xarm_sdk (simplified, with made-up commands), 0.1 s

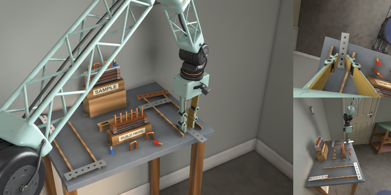R 472 -775 826, 4 1 -100, -15 99 0, 31. Base. Camera -597 18 1795, 74 -41 -53, -49 -87 -1
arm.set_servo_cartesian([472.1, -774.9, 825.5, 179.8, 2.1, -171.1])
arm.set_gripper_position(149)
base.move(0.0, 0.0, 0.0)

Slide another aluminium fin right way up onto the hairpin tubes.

arm.set_servo_cartesian([472.1, -774.9, 830.0, 179.8, 2.1, -170.9])
arm.set_gripper_position(108)
base.move(-0.1, 0.0, 0.0)
